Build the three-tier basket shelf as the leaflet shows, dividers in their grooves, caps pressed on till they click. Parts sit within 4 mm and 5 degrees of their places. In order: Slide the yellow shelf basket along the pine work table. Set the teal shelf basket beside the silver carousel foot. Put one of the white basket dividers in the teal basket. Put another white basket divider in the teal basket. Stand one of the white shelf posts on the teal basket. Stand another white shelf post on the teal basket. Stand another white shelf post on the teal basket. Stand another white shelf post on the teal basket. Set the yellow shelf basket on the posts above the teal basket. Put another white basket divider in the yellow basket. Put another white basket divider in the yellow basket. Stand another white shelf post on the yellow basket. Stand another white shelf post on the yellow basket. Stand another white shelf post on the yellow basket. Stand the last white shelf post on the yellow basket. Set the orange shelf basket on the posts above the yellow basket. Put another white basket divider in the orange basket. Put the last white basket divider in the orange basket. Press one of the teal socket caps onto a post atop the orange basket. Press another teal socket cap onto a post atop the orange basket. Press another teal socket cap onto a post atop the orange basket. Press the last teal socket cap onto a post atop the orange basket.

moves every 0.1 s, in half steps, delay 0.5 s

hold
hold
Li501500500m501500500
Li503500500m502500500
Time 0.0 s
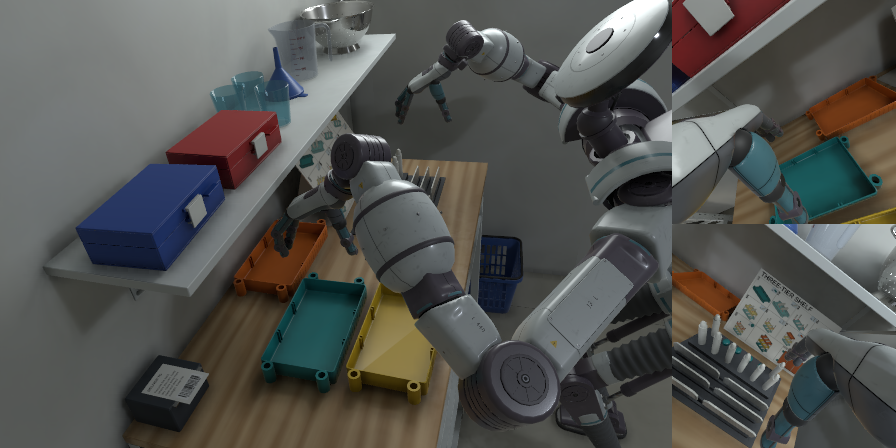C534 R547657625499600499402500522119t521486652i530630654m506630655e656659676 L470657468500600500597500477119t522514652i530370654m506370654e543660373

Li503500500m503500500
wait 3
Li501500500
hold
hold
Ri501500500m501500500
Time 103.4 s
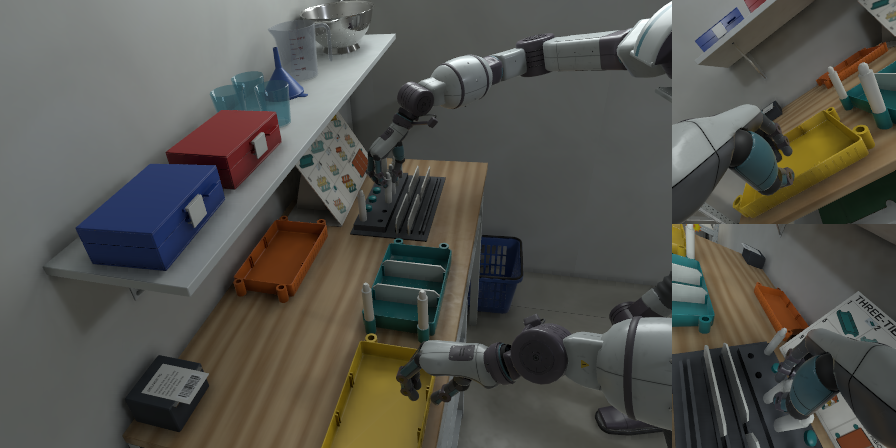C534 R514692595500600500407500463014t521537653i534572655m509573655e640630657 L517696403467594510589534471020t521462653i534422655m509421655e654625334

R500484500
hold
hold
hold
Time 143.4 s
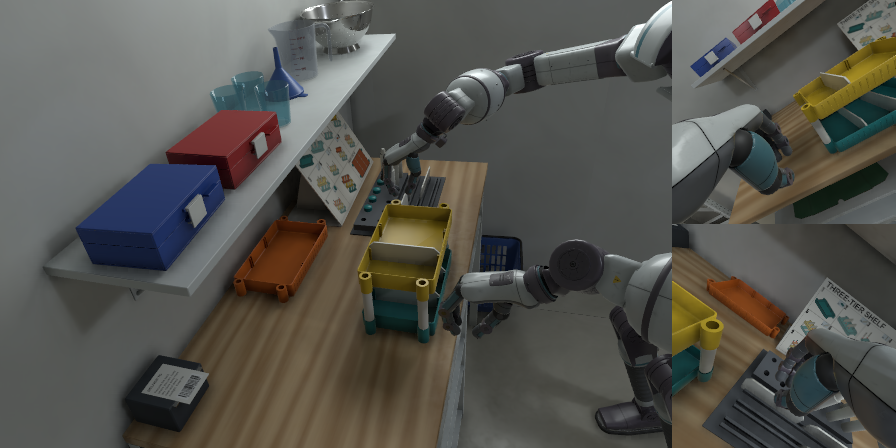C534 R523690573500600499404500528014t521541653i534575654m510575655e632640648 L540681426473596508592528473020t521462653i533422654m509421655e660625332

hold
R500514500
R500528500
R502542501
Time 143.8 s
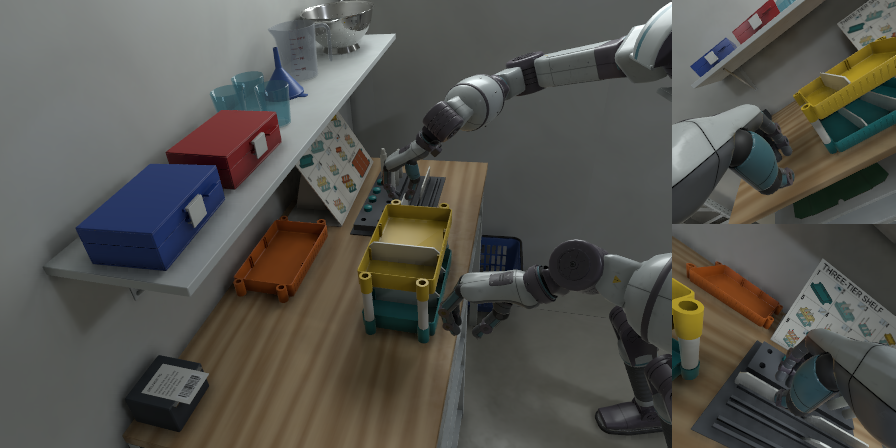C534 R523694575500600500405500532014t521541653i534575654m510575655e632641649 L540681426473596508592528473020t521462653i533422654m509421655e660625332

R502546501t500503500i500499500m500497499
R503542499t500506500i500496500m500494499
R501530498i500496500
R501516498t500505500i500495500m499495500
Rt500505500i500495500m499495500
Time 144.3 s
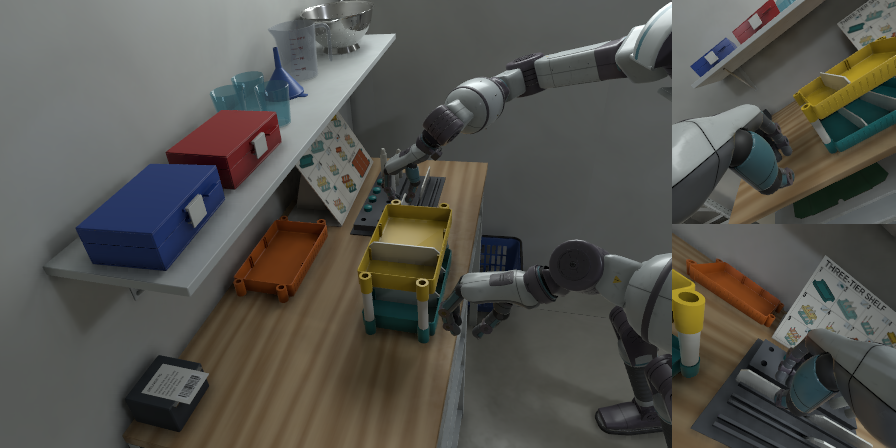C534 R523699576500600500405500532014t521541653i534575654m510575655e632643648 L540681426473596508592528473020t521462653i533422654m509421655e660625332

Rt500503500i500495500m500501500
Rt500500499i500495500m500501500
Rt501508497i499497498m500496498
Rt501515495i498494497m499492497
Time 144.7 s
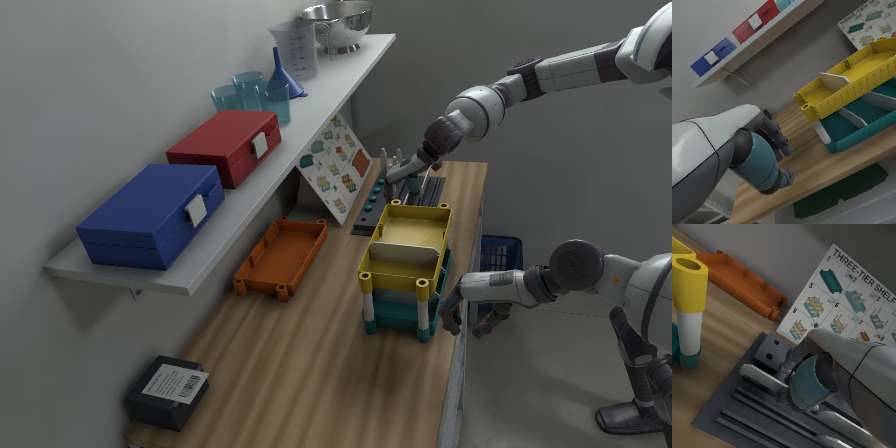C534 R524706575500600500405500532003t521546653i534571655m509570654e633645647 L540681426473596508592528473020t521462653i533422654m509421655e660625332

R500492500t502521493i498492496m499490496
R500482500m499491496
R500474500
R500474500
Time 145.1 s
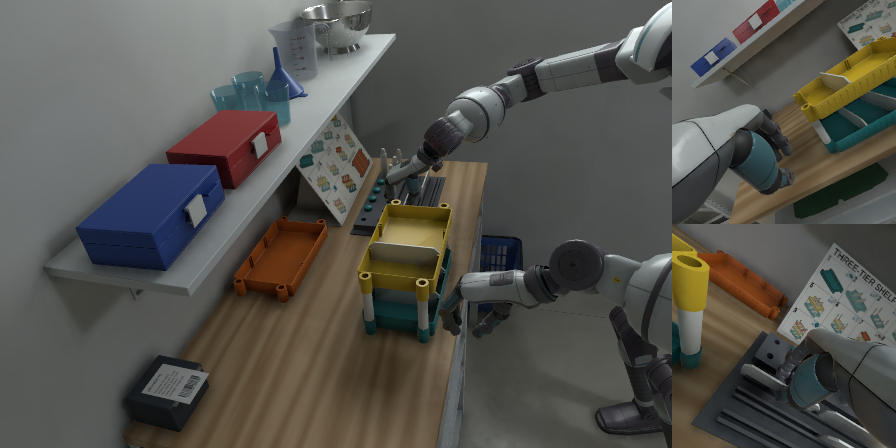C534 R524706575500600500405500532001t521547653i534568655m509569654e633645647 L540681426473596508592528473020t521462653i533422654m509421655e660625332

R500474500
R500480500
R500488500
hold
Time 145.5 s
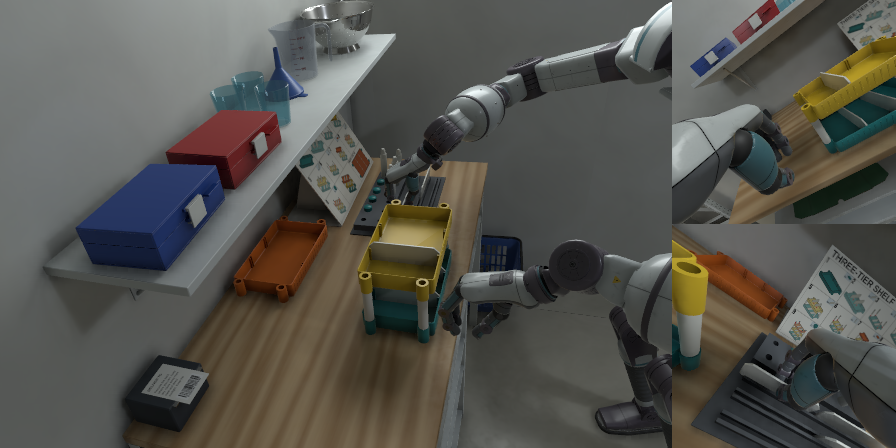C534 R524703575500600500405500532000t521549653i534568654m509569654e633645648 L540681426473596508592528473020t521462653i533422654m509421655e660625332

hold
hold
R501486498500498500500e500486506
R501472496498494499500
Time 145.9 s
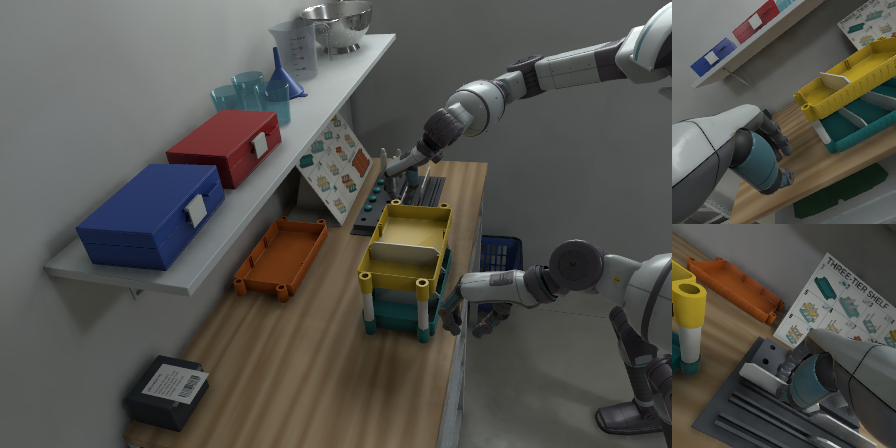C534 R524699575500600500405500532000t521549653i534568654m509569654e633643648 L540681426473596508592528473020t521462653i533422654m509421655e660625332

R503456491498486499500
R505452485498478499500
R508440477498468499500
R509434474496462499500
R508432469495458496500
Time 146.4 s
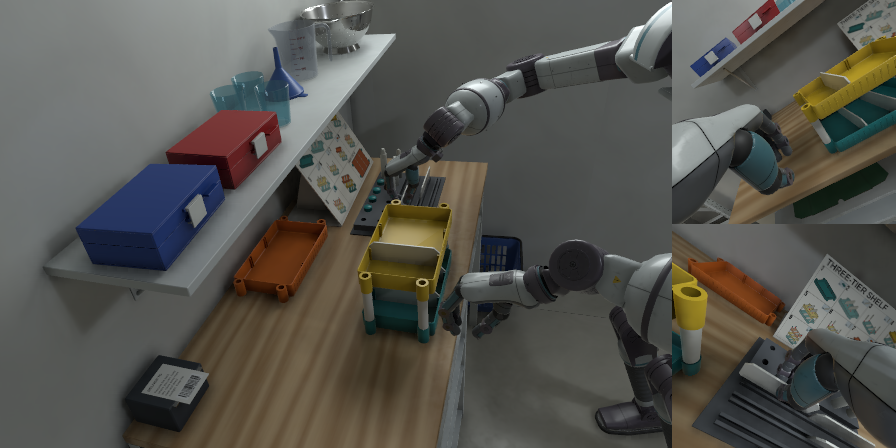C534 R524696575500600500405500530000t521549653i534568654m509569654e632641649 L540681426473596508592528473020t521462653i533422654m509421655e660625332

R507432468495458496500
R508432465494458498500
R509434463496458499500e490472503
R506438458496456499500
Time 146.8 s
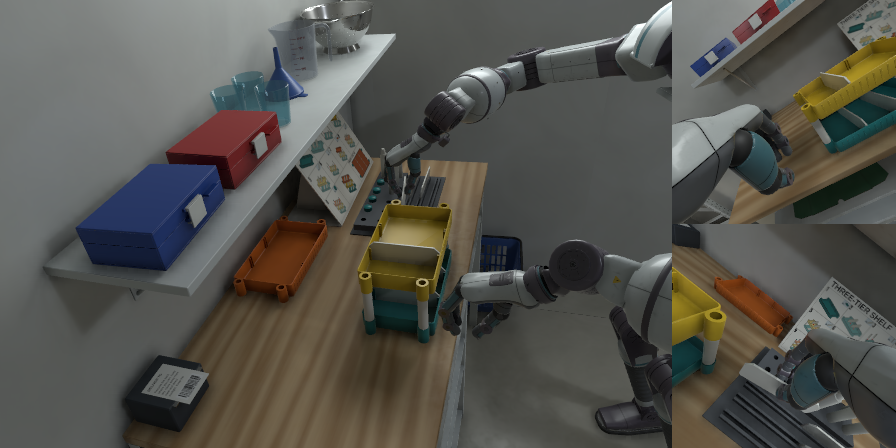C534 R525685571501600499401501511000t521549653i534568654m509569654e633637651 L540681426473596508592528473020t521462653i533422654m509421655e660625332

R504444453496456499500
R500456443496458499500
R499464436498458499500
R499472430500458500500
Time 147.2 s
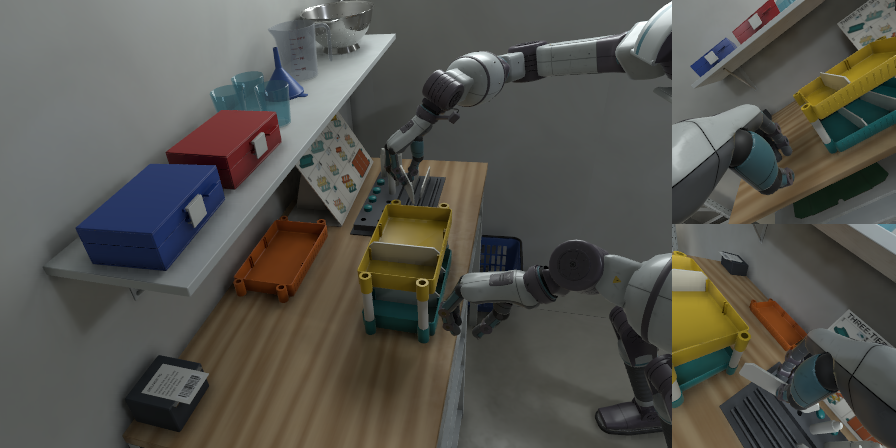C534 R527672564502600497402502482000t521549653i534568654m509569654e632631652 L540681426473596508592528473020t521462653i533422654m509421655e660625332

R498478425499458502500
R496484418501458503500e447508458
R494490413501458503500e441508450
R493496409501458503500e439512443
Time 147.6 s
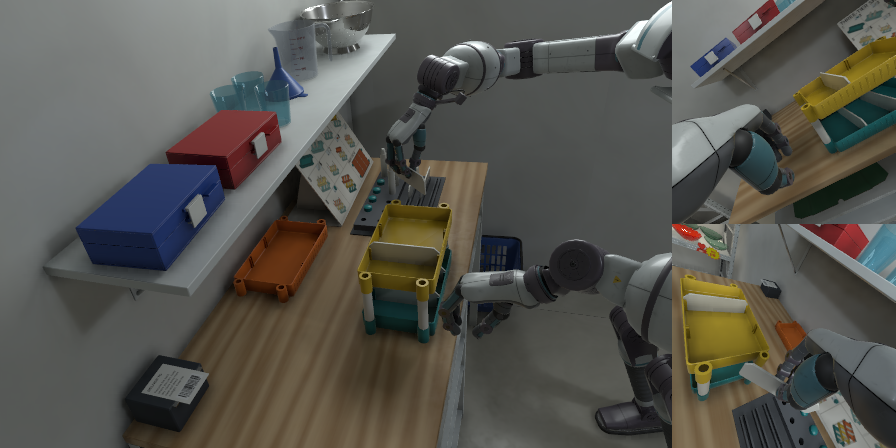C534 R527662553503600497412502453000t521549653i534568654m509569654e626630649 L540681426473596508592528473020t521462653i533422654m509421655e660625332

R492502406501458503500e439516439
R493504404501458504500e438514434
R493502404501458504500
R492502413501462504500
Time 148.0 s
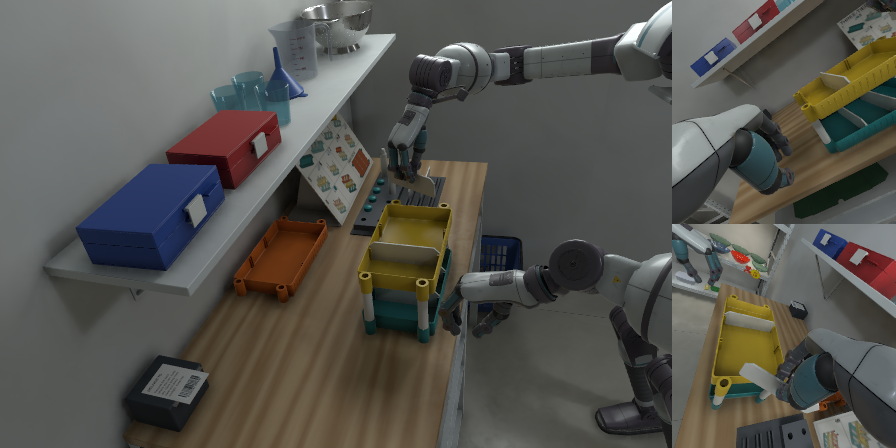C534 R526659537502600499429501430000t521549653i534568654m509569654e615632640 L540681426473596508592528473020t521462653i533422654m509421655e660625332

R494508424501468503500
R497516448501480503500t502517494i497491497m499490495
R497520472501488503500
R499516491
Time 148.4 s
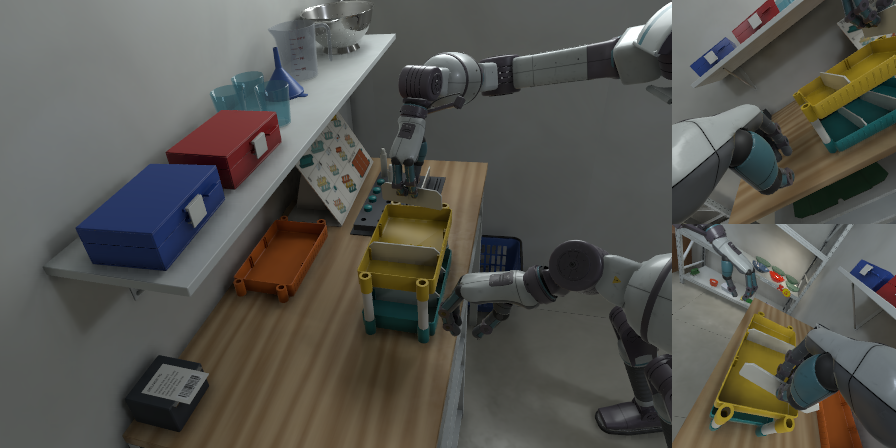C534 R525659518500600500453500412000t521549653i534568654m509569654e602634628 L540681426473596508592528473020t521462653i533422654m509421655e660625332

R501506498
hold
hold
hold
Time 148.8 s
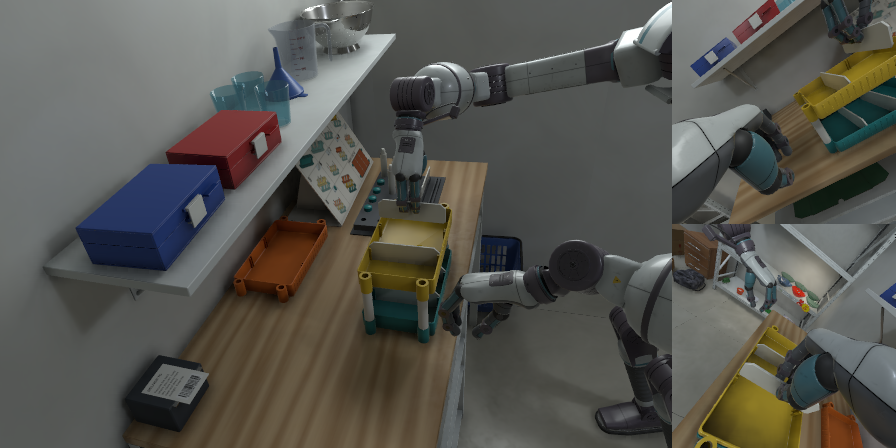C534 R523662507498600501468500405000t521549653i533569655m509568654e596637618 L540681426473596508592528473020t521462653i533422654m509421655e660625332

R500502500498498499500
R500504500497496497500
R497506501495496496500
R498504499495496496500
hold
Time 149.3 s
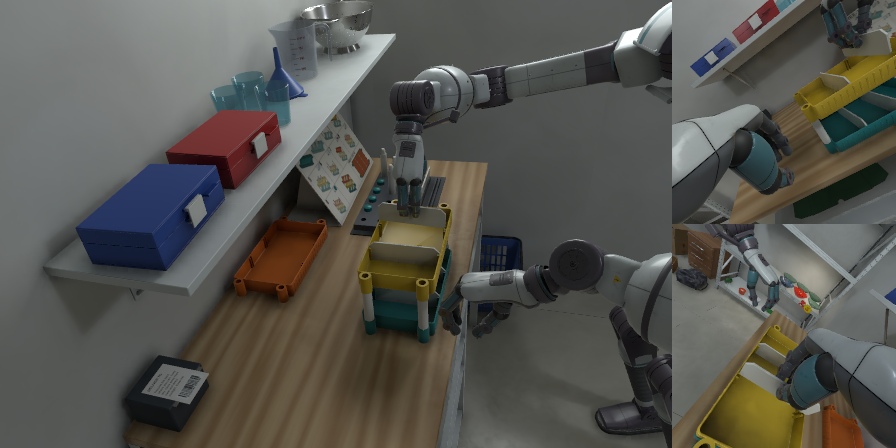C534 R523663506498600501468500405000t521549653i533569655m509568654e596637618 L540681426473596508592528473020t521462653i533422654m509421655e660625332

hold
hold
R500504500
R499506502498498499500
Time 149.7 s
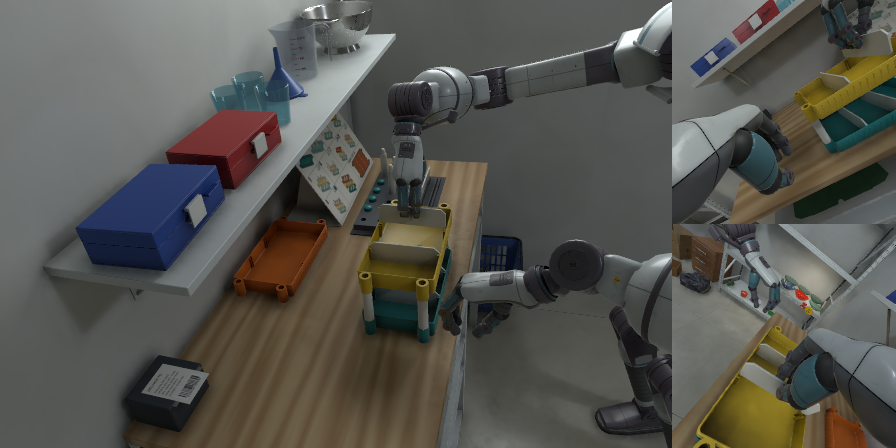C534 R523663506499600498471498404000t521549653i533569655m509568654e596638618 L540681426473596508592528473020t521462653i533422654m509421655e660625332

R499508502
R500508500
R501512498
R500514500
R500510500
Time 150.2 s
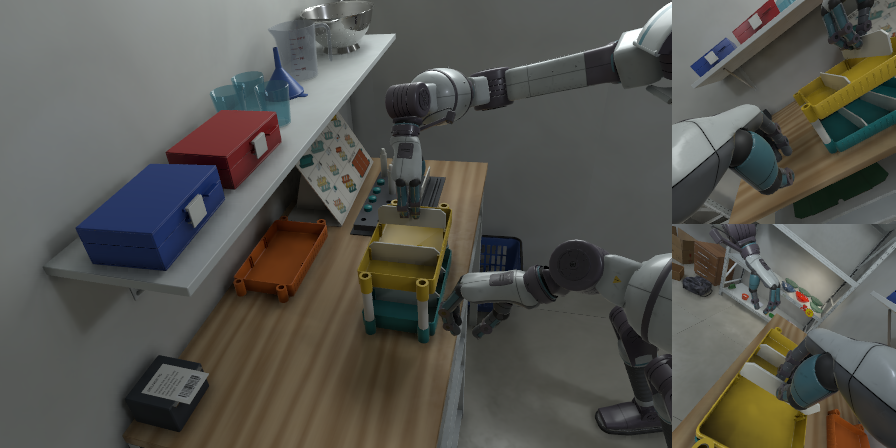C534 R523664506500600498471498404000t521549653i533569655m509568654e596639618 L540681426473596508592528473020t521462653i533422654m509421655e660625332

hold
R500502500
hold
hold
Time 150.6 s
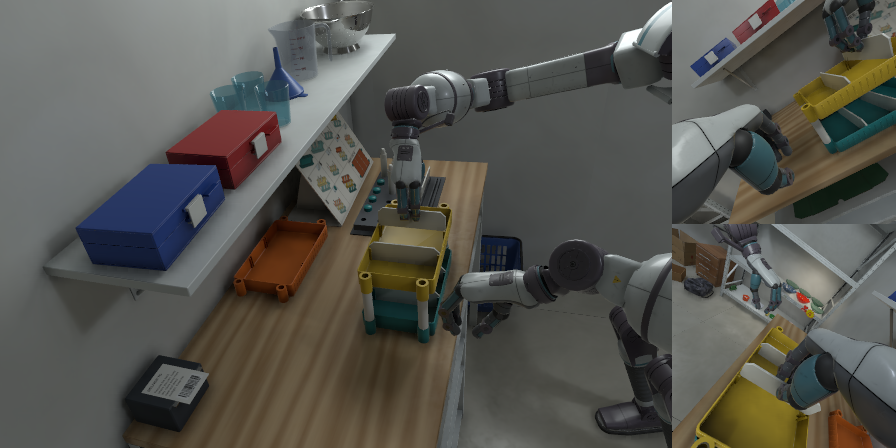C534 R523666506501600497472497404000t521549653i533569655m509568654e597640618 L540681426473596508592528473020t521462653i533422654m509421655e660625332

R500494500
R500486500
R500482500
R500482500
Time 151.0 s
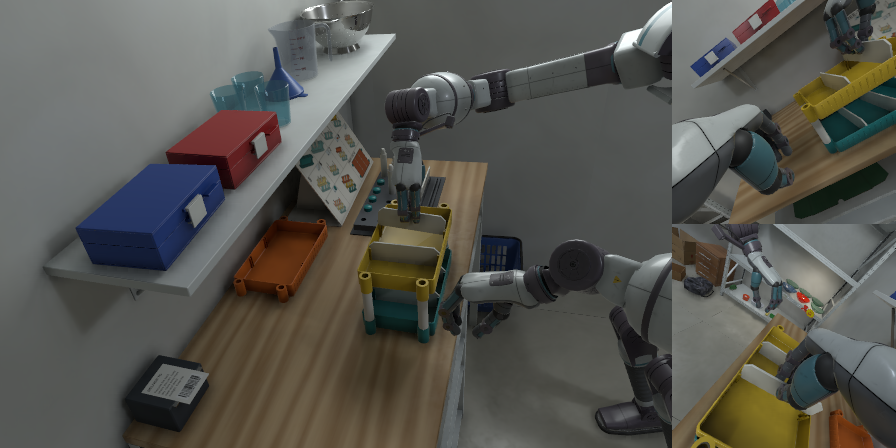C534 R523667506500600497472497404000t521549653i533569655m509568654e597640618 L540681426473596508592528473020t521462653i533422654m509421655e660625332

hold
Rt501516494i499490496
hold
hold
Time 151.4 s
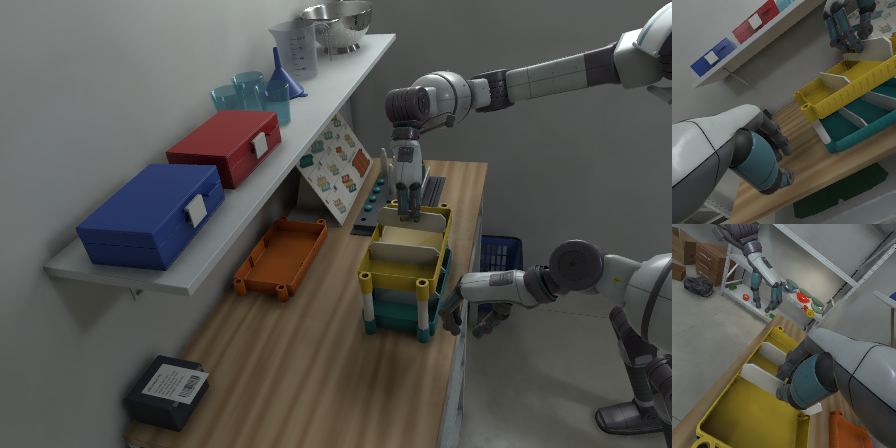C534 R523665506500600497472497404000t521549653i533569655m509568654e597640618 L540681426473596508592528473020t521462653i533422654m509421655e660625332

hold
R500500500501500498500
R498500499499500496500
R497502501498500495500
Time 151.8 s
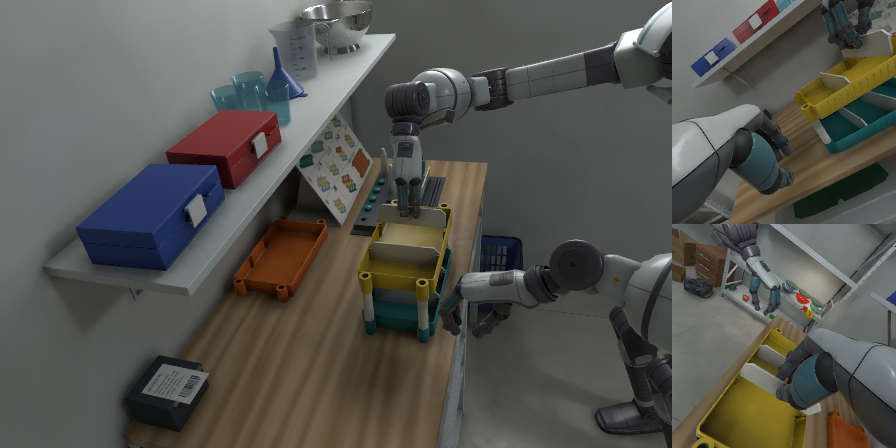C534 R523663506500600497472497404000t521549653i533568655m509568654e596639618 L540681426473596508592528473020t521462653i533422654m509421655e660625332

R497502501498500495500
hold
hold
hold
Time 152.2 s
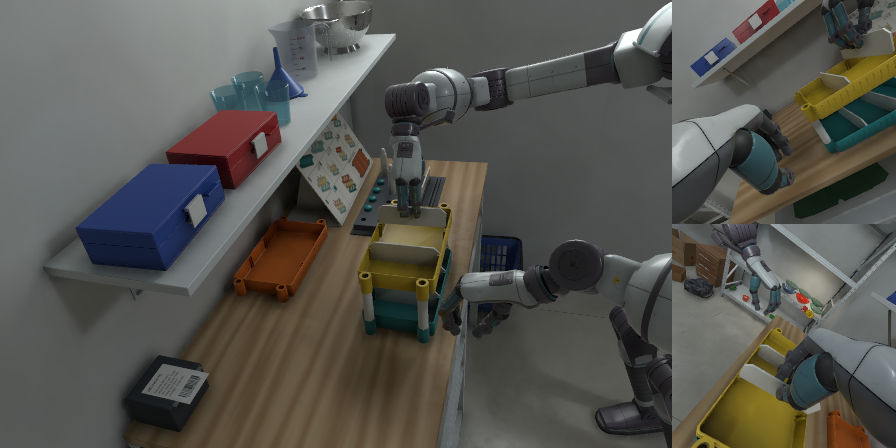C534 R523663506501600497472497404000t521549653i534568654m509568654e596639617 L540681426473596508592528473020t521462653i533422654m509421655e660625332

R500502500501504503500
R503506499502508505500
R503508499e504494508
R502508501
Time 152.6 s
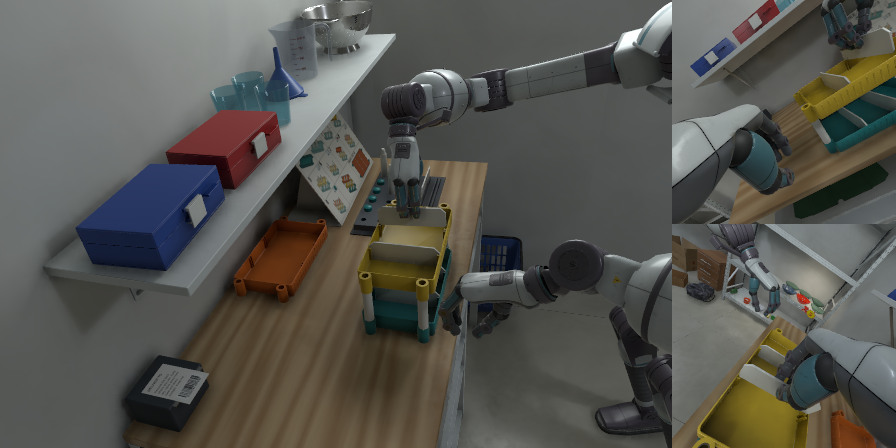C534 R523664506504600496472497404000t521549653i534568654m509568654e596639617 L540681426473596508592528473020t521462653i533422654m509421655e660625332

R498510499
R500516500
hold
hold
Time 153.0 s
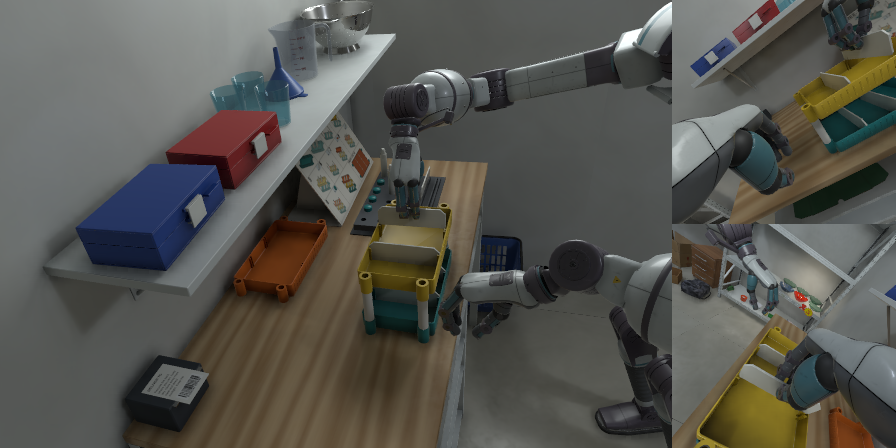C534 R523665506502600497469498405000t521549653i534568654m509568654e597639618 L540681426473596508592528473020t521462653i533422654m509421655e660625332

hold
R500494500
R500488500
R500482500
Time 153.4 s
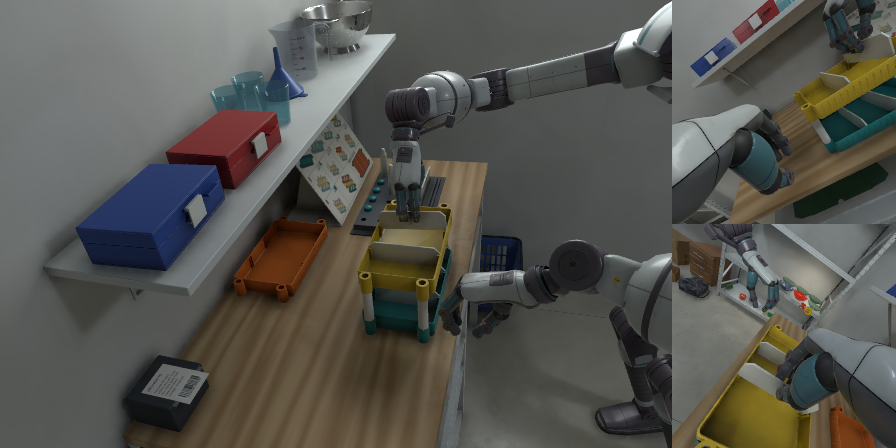C534 R523667506502600497469497405000t521549653i534567654m509568654e597640618 L540681426473596508592528473020t521462653i533422654m509421655e660625332

R500482500
hold
hold
hold
